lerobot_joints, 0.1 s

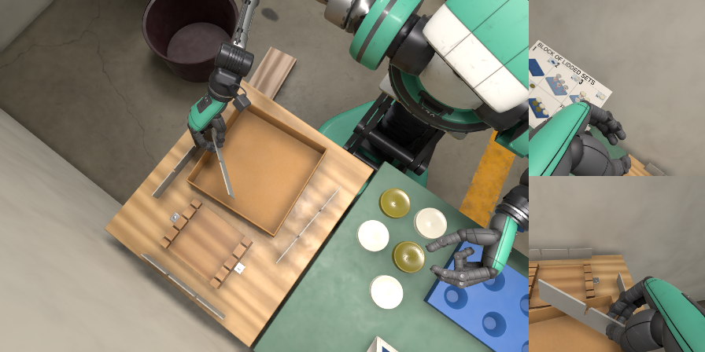R joints 18 89 14 117 76 -70 70, 533 -366 160, 19 36 -91, 84 -54 -4, 0, tips 15 39 124, 24 54 125, 6 53 125, -10 42 57, -22 41 52. L joints 74 54 -23 143 44 -90 124, 495 134 332, 63 -69 -36, -75 -66 -5, 21, tips 15 -28 125, 23 -64 126, 6 -65 125, -10 -40 66, -22 -39 60. Torso joints 151. Base. Camera 678 -101 990, -18 -15 -97, -60 80 -1
{"right_j1.pos": 18.2, "right_j2.pos": 89.0, "right_j3.pos": 13.7, "right_j4.pos": 117.0, "right_j5.pos": 76.1, "right_j6.pos": -70.3, "right_j7.pos": 69.8, "right_grip.pos": 0, "right_thumb_x.pos": 15.1, "right_thumb_y.pos": 39.2, "right_thumb_z.pos": 124.2, "right_index_x.pos": 23.7, "right_index_y.pos": 54.3, "right_index_z.pos": 125.1, "right_middle_x.pos": 5.8, "right_middle_y.pos": 52.7, "right_middle_z.pos": 124.9, "right_ring_x.pos": -9.9, "right_ring_y.pos": 42.2, "right_ring_z.pos": 57.1, "right_little_x.pos": -21.5, "right_little_y.pos": 40.8, "right_little_z.pos": 52.0, "left_j1.pos": 74.2, "left_j2.pos": 54.3, "left_j3.pos": -23.1, "left_j4.pos": 142.6, "left_j5.pos": 44.0, "left_j6.pos": -89.7, "left_j7.pos": 124.3, "left_grip.pos": 22, "left_thumb_x.pos": 15.2, "left_thumb_y.pos": -28.3, "left_thumb_z.pos": 124.8, "left_index_x.pos": 23.5, "left_index_y.pos": -64.4, "left_index_z.pos": 125.5, "left_middle_x.pos": 6.5, "left_middle_y.pos": -64.9, "left_middle_z.pos": 125.3, "left_ring_x.pos": -9.6, "left_ring_y.pos": -40.4, "left_ring_z.pos": 66.2, "left_little_x.pos": -21.5, "left_little_y.pos": -38.9, "left_little_z.pos": 60.1, "t1.pos": 151.3, "forward.pos": 0.0, "left.pos": 0.0, "turn_left.pos": 0.0}

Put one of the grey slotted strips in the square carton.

{"right_j1.pos": 18.5, "right_j2.pos": 78.0, "right_j3.pos": 19.2, "right_j4.pos": 120.9, "right_j5.pos": 74.0, "right_j6.pos": -77.1, "right_j7.pos": 59.0, "right_grip.pos": 0, "right_thumb_x.pos": 15.4, "right_thumb_y.pos": 45.6, "right_thumb_z.pos": 122.1, "right_index_x.pos": 22.5, "right_index_y.pos": 51.7, "right_index_z.pos": 124.3, "right_middle_x.pos": 5.9, "right_middle_y.pos": 49.1, "right_middle_z.pos": 123.0, "right_ring_x.pos": -10.1, "right_ring_y.pos": 41.6, "right_ring_z.pos": 57.5, "right_little_x.pos": -21.2, "right_little_y.pos": 40.8, "right_little_z.pos": 52.0, "left_j1.pos": 74.2, "left_j2.pos": 54.4, "left_j3.pos": -23.0, "left_j4.pos": 142.7, "left_j5.pos": 44.0, "left_j6.pos": -89.7, "left_j7.pos": 124.4, "left_grip.pos": 22, "left_thumb_x.pos": 15.1, "left_thumb_y.pos": -28.4, "left_thumb_z.pos": 124.8, "left_index_x.pos": 23.4, "left_index_y.pos": -64.4, "left_index_z.pos": 125.5, "left_middle_x.pos": 6.5, "left_middle_y.pos": -64.9, "left_middle_z.pos": 124.6, "left_ring_x.pos": -9.5, "left_ring_y.pos": -40.3, "left_ring_z.pos": 66.2, "left_little_x.pos": -21.3, "left_little_y.pos": -39.0, "left_little_z.pos": 60.2, "t1.pos": 151.3, "forward.pos": 0.0, "left.pos": -0.1, "turn_left.pos": 0.0}
